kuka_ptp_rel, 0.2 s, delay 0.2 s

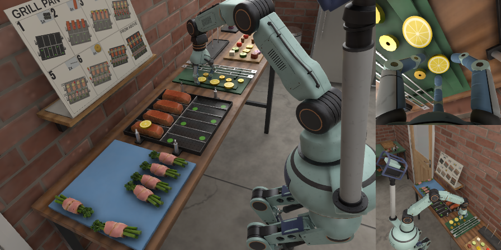R joints 39 33 74 8 64 -59, 447 -365 29, 0 0 -100, 96 29 0, 60, tips 0 -38 147, 32 19 147, -33 19 147. Torso joints 147. Base. Camera 132 789 692, 27 -74 -62, -96 -26 -10

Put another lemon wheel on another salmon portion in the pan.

GRIP(43.7)
SET_thumb({thumb_x 0.0, thumb_y 4.3, thumb_z -0.5})
SET_index({index_x -4.0, index_y -2.1, index_z -1.0})
SET_middle({middle_x 4.0, middle_y -2.5, middle_z -1.0})
